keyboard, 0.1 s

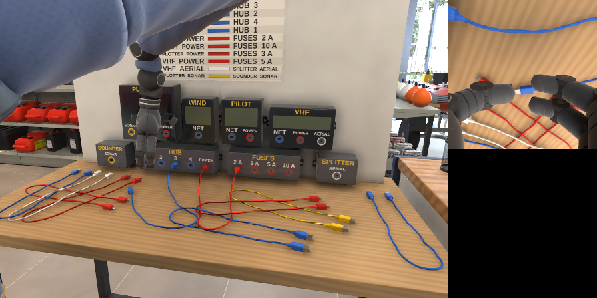R -242 325 957, -12 99 -1, 14 1 -99, 17, tips 0 -20 159, 15 19 160, -15 19 160. Base. Camera 413, 0 28 96, 100 0 0

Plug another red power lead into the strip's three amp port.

> a5 r1 s7 q9 x1
